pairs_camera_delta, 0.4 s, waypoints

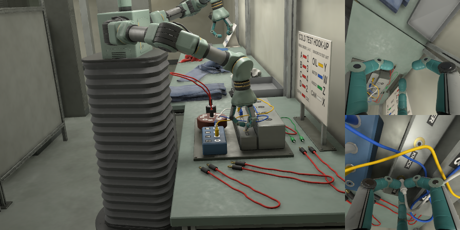R 286 43 1393, 16 95 27, 97 -11 -21, 11, tips 0 -12 132, 12 5 133, -14 8 133. L 289 -427 1951, 33 91 27, 51 -41 76, 44, tips 0 30 133, 26 -15 132, -26 -15 133. Base. Camera 561, -8 -95 -29

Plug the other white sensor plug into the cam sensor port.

R: position x=-4 y=+0 z=+2 rotation rx=+0.4 ry=-0.1 rz=+0.9 grip=-4 thumb thumb_x=+0 thumb_y=+18 thumb_z=-14 index index_x=-26 index_y=-13 index_z=-25 middle middle_x=+25 middle_y=-14 middle_z=-23 | L: position x=-1 y=+0 z=+0 rotation rx=+0.1 ry=-0.2 rz=+0.5 thumb thumb_x=+0 thumb_y=+1 thumb_z=+0 index index_x=+0 index_y=+0 index_z=+0 middle middle_x=+0 middle_y=+0 middle_z=+0 | base forward=+0 left=-1 turn_left=+0.0
